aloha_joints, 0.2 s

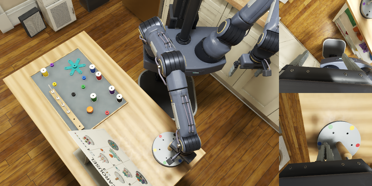R joints -19 69 -16 51 -5 65 60, 634 -76 68, 0 0 -100, -72 -70 0, 5. L joints -15 -4 2 115 -20 76 23, 318 205 294, 0 0 -100, 0 -100 0, 110. Torso joints 505. Base. Camera 874 -313 1185, -45 5 -89, 1 100 5
[-0.260, -0.070, 0.038, 1.999, -0.342, 1.331, 0.398, 1.00, -0.327, 1.211, -0.283, 0.886, -0.085, 1.138, 1.050, 0.04, 0.505, 0.000, 0.000, 0.000]

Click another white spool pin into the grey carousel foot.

[-0.260, -0.070, 0.038, 1.997, -0.342, 1.333, 0.398, 1.00, -0.326, 1.209, -0.282, 0.889, -0.083, 1.135, 1.048, 0.00, 0.505, 0.000, 0.000, 0.000]
